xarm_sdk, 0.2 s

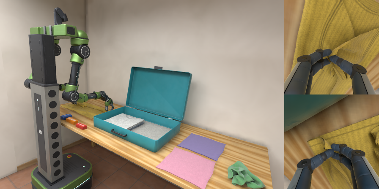R 427 -227 37, 20 0 -98, -93 31 -19, 0, tips 0 -3 140, 12 6 144, -12 5 144. L 321 244 58, 18 0 -98, 93 31 17, 0, tips 0 4 140, 12 -8 144, -12 -6 144. Base. Camera -759 -1422 636, 81 54 -23, 57 -82 6
right.set_servo_cartesian([426.8, -227.0, 37.1, -168.8, 3.7, -107.8])
right.set_gripper_position(0)
right.move_thumb(0.0, -3.2, 140.1)
right.move_index(11.5, 6.4, 144.1)
right.move_middle(-11.5, 5.4, 143.6)
left.set_servo_cartesian([320.8, 243.6, 57.6, 170.3, 3.4, 108.0])
left.set_gripper_position(0)
left.move_thumb(0.0, 3.7, 140.2)
left.move_index(11.5, -8.2, 144.4)
left.move_middle(-11.5, -5.9, 144.1)
base.move(0.0, 0.0, 0.0)

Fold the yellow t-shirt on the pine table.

right.set_servo_cartesian([416.9, -226.7, 35.8, -168.8, 3.7, -107.8])
right.move_thumb(0.0, 15.3, 128.4)
right.move_index(11.5, -10.6, 134.9)
right.move_middle(-11.5, -10.6, 135.1)
left.set_servo_cartesian([300.7, 243.2, 53.3, 173.9, 2.2, 109.2])
left.move_thumb(0.0, -14.3, 129.2)
left.move_index(11.5, 9.9, 135.2)
left.move_middle(-11.5, 10.7, 135.1)
